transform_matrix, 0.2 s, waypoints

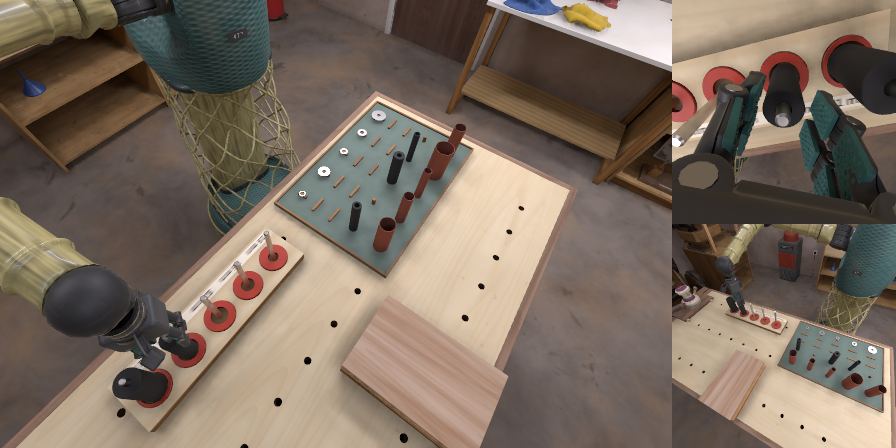R 789 -527 1051, 0 1 -100, -25 -97 -1, 45. Base. Camera 1072 -382 1697, -37 35 -86, 63 78 4
matrix: 0.968 -0.252 0.000 0.789 -0.252 -0.968 0.011 -0.527 -0.003 -0.010 -1.000 1.051; gripper: 0.045
base: 0.000 0.000 0.000

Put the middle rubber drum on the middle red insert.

matrix: 0.968 -0.252 -0.002 0.783 -0.252 -0.968 0.009 -0.470 -0.005 -0.009 -1.000 1.096; gripper: 0.050
